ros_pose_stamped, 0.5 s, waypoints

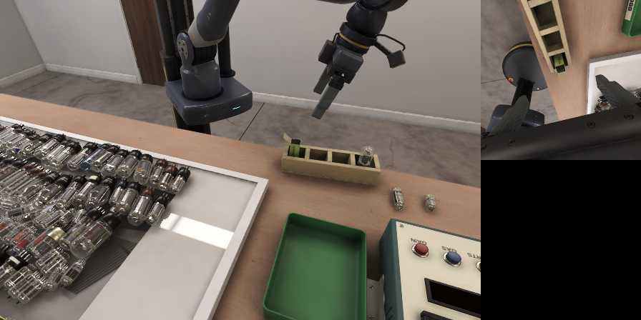R 595 90 199, -22 -26 -94, 75 -66 0, 110. Camera 998 -306 468, -70 34 -63, 46 89 -3
pose: {position: {x: 0.5948, y: 0.0897, z: 0.1992}, orientation: {x: 0.898, y: 0.405, z: -0.157, w: 0.072}}
gripper: {position: 0.1100}

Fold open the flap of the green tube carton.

finished: true
